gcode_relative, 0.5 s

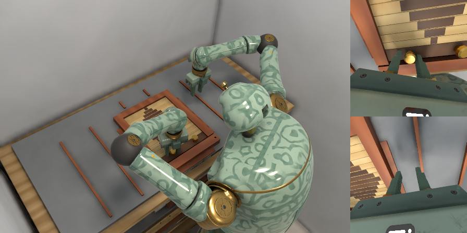R 459 -315 99, 0 1 -100, -35 -94 -1, 35. L 388 13 63, -1 0 -100, -65 -76 0, 35. Base. Camera 41 663 1137, 31 -58 -76, -85 -52 5

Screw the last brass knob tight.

T2 G91 G1 X-0.1 Y0.8 Z-0.7 A0.1 B-0.1 C59.5 S34.6
